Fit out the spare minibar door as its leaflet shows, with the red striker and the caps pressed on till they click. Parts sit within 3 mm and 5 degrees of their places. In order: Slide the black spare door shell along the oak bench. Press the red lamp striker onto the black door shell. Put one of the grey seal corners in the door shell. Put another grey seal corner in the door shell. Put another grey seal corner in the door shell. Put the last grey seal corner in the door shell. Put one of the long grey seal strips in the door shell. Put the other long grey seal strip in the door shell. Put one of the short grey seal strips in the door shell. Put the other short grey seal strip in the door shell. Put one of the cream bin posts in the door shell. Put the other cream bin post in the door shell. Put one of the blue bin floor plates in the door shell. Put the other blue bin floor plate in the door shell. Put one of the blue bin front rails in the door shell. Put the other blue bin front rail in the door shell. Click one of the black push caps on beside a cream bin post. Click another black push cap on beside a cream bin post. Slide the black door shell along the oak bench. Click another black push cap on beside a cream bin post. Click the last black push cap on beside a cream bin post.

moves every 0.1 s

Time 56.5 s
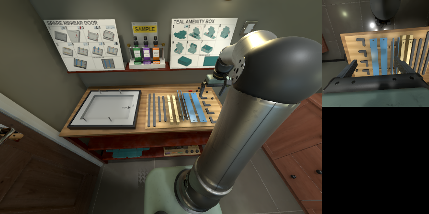C549 R573613367500600500400500494110e543526286

hold
R500497500
R500491500e500491500
R500485500e500483500
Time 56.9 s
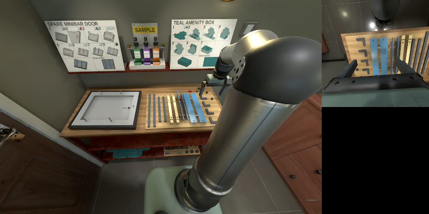C549 R573612367500600500400500494110e543528286

R500485500e500482501
R500490500e500489501
hold
hold
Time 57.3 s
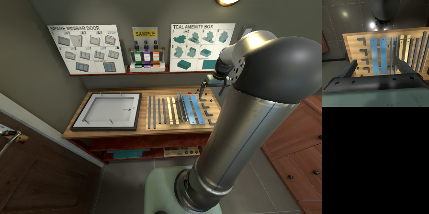C549 R573613367500600500400500494110e543526286

hold
hold
hold
B502500508
B506500523
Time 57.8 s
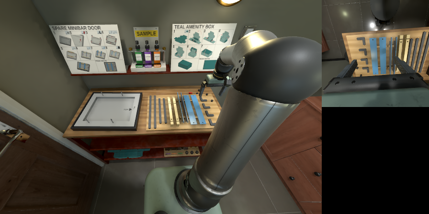C549 R573613367500600500400500494110e543526286

B511500539
B515499552
B518498561
B518498565
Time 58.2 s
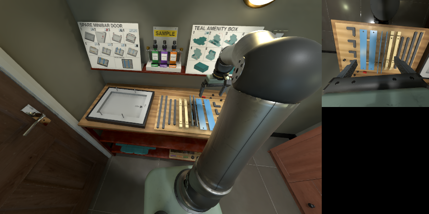C549 R573613367500600500400500494110e544526285

B517498563
B514497556
B506498545
B500500531
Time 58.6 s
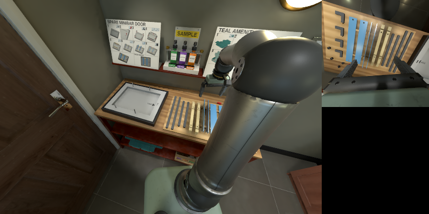C549 R573613367500600500400500494110e543526286

B498500514
hold
hold
hold
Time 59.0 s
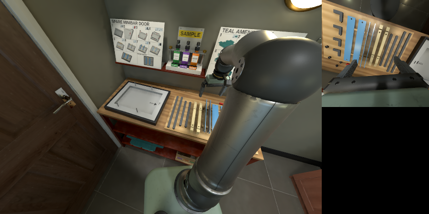C549 R573613367500600500400500494110e543526286

hold
hold
R494494500500499500500
R485489501500497500500
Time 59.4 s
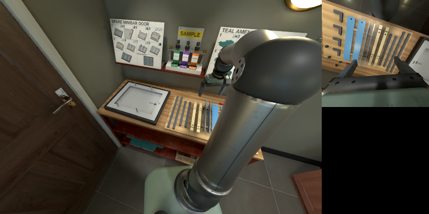C549 R571611367500600500400500493110e542526286

R468492503500493500500
R452498505500490500500
R441500505500487500500
R438500505500484500468
